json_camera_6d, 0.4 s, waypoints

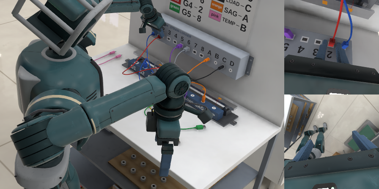R 47 141 1006, -9 82 56, 5 57 -82, 110. L 81 -290 2000, 32 48 81, -71 -45 55, 26. Base. Camera 1090, 8 -82 -56
{"right": {"position": [0.047, 0.141, 1.006], "rotation": [0.995, 0.042, 0.089, 0.049, 0.568, -0.822], "gripper": 0.110}, "left": {"position": [0.081, -0.290, 2.000], "rotation": [-0.633, 0.749, -0.197, -0.705, -0.452, 0.546], "gripper": 0.026}, "base": [0.000, 0.000, 0.000]}

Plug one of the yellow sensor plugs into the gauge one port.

{"right": {"position": [0.046, 0.142, 1.005], "rotation": [0.995, 0.042, 0.089, 0.049, 0.568, -0.822], "gripper": 0.110}, "left": {"position": [0.074, -0.292, 1.933], "rotation": [-0.743, 0.666, -0.058, -0.522, -0.523, 0.674], "gripper": 0.026}, "base": [0.000, 0.000, -0.001]}
